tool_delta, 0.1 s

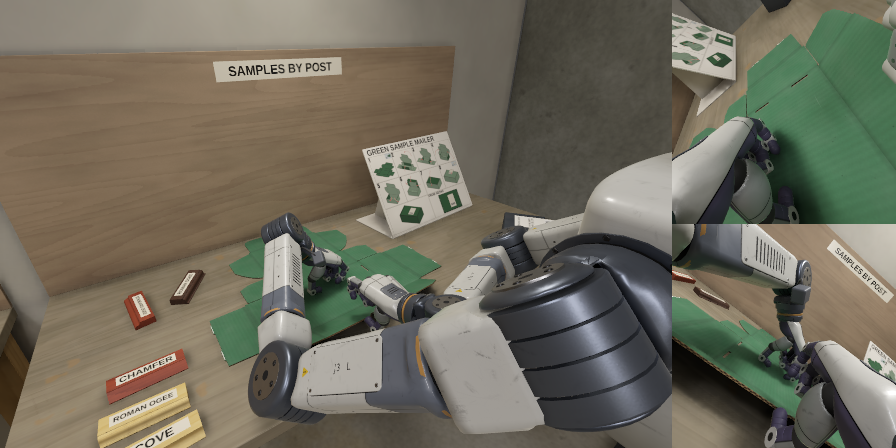R 28 465 551, -36 81 47, -48 -59 65, 25, tips 16 20 105, 16 77 108, 6 44 74, -10 41 66, -21 39 59. L -42 511 690, -2 100 1, -77 -1 -64, 24, tips 12 -20 106, 17 -75 105, 6 -44 73, -10 -41 65, -21 -39 58. Base. Camera 508, -2 43 90, 100 5 0

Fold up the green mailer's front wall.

R498522504505500500499t498500500i500500500m500500500r500500500l500500500 L503501522500503500503t504502501i500499502m500500500r500500500l501500499 B500500500
